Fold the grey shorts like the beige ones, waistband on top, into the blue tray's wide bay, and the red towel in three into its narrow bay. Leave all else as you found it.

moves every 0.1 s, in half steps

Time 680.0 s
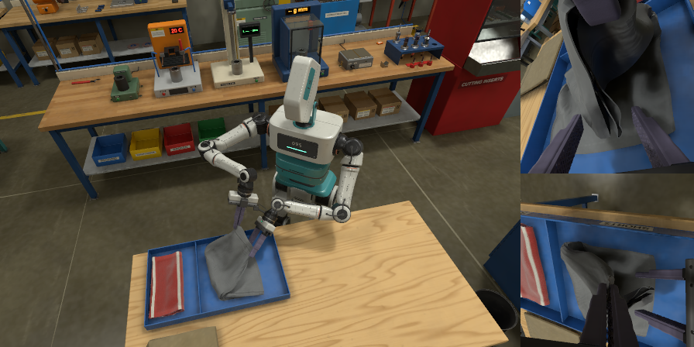C544 R461803470473588461594532508004e426751549 L473830452446556438465552578069e584800486

L502500499500500500460
hold
L500500500500500500460
L500500500500500500490
L500500500500500500490
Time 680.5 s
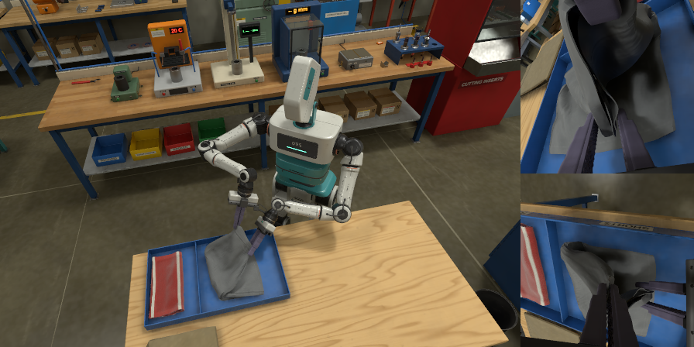C544 R461803470473588462594532508004e426751549 L473830452446556438465552578017e584800486

L500500500500500500492
L500500500500500500494
hold
hold
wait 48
R498498501499500498500 L499494494495506496500
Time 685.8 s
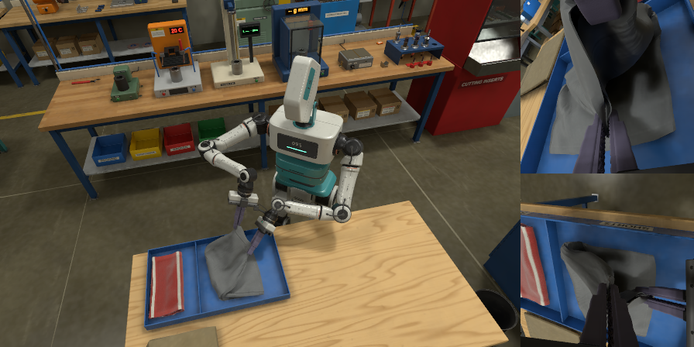C544 R461803470474588461594532508004e426751549 L473830452445556438465552578007e584800486

R497496499 L497488490490512489500
R496496497498500496500 L498484487489516488500
R496496497 L496484488489516488500
R495496498501498497500 L495484487489516488500
R495496498500498496500 L496486488489516488500
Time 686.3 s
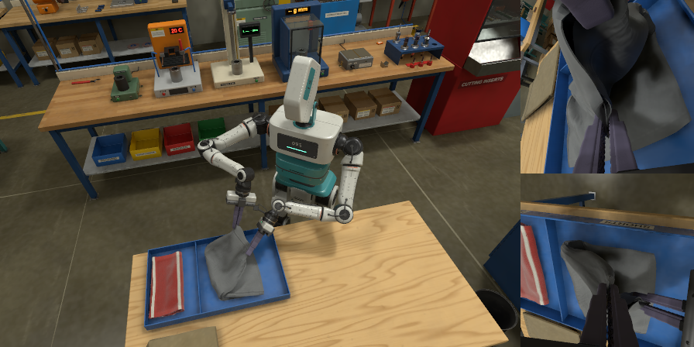C544 R459801469477589461595529509004e425751551 L473826448443556440483564575007e585795480

R495496498 L496484488487514488500
R497496499498500496500 L495484489487514488500
R496496497 L494484488489516488500
R495496498499498498500 L495484487489516488500
R495494498498498496500 L496484488489516488500
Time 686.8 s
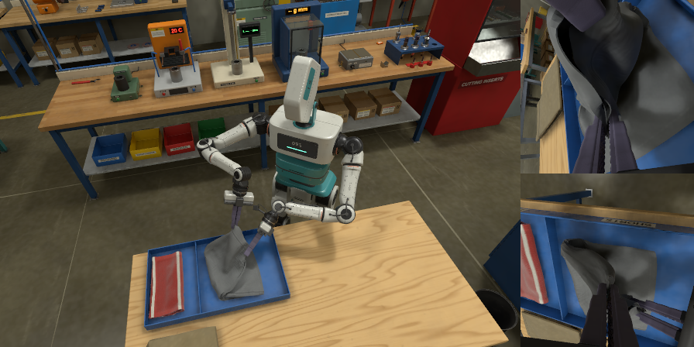C544 R458801469480589460596526510004e424751553 L471822445441557442502572569007e585789475

R495494498498498496500 L495484489489514488500
R495496498500498496500 L493482490489514488500
R493496499 L493484490489516488500
R495494498500500496500 L493482490489516488500
R495494498498498496500 L493482490489516488500
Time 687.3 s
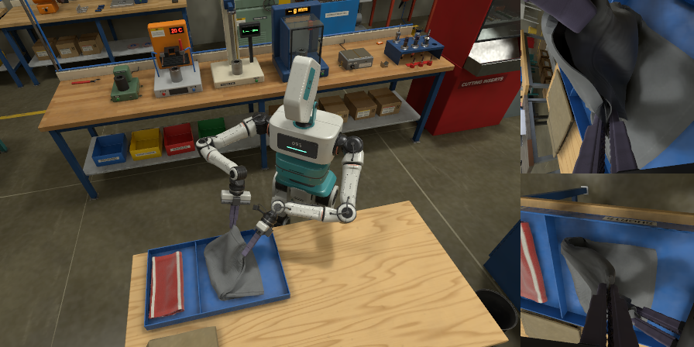C544 R457799468484590459597522511004e423751555 L469817442440558445520578559007e584782471

R495494498498498496500 L493482490489516488500
R495494498500498496500 L493484490489514488500
R494494496500498496500 L493482490487514488500e495468485
R494494496500498496500 L491482491487516488500
R495494498499498494500 L492482488489516488500
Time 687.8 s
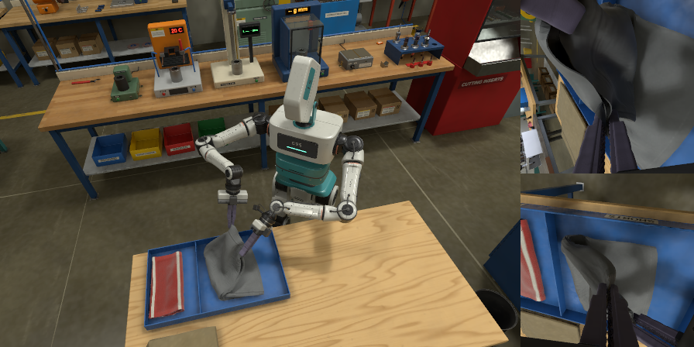C544 R455798467488590459597518513004e422750557 L467812440439559447537580546007e583774467

R495492498499498494500 L491482491489516488500
R493492499500498496500 L489482492489516488500
R492492497500498496500 L489482492489516488500
R492492497500498496500 L488480490489514488500
R492492497500498496500 L488478490489514488500
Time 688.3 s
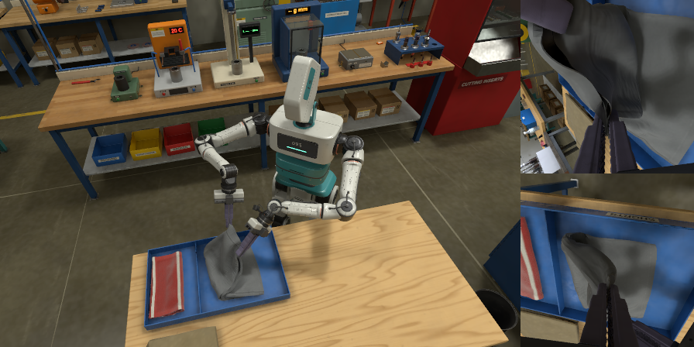C544 R453796467493591458598514515004e421750559 L464807437439561449552579532007e581767464

R491490496500498496500 L487476491489516488500
R489490496500498496500 L486476494489516488500
R489490496499498494500 L486476494489516488500
R490490498 L483474493489514488500
R487488497500498496500 L482472491495510489500
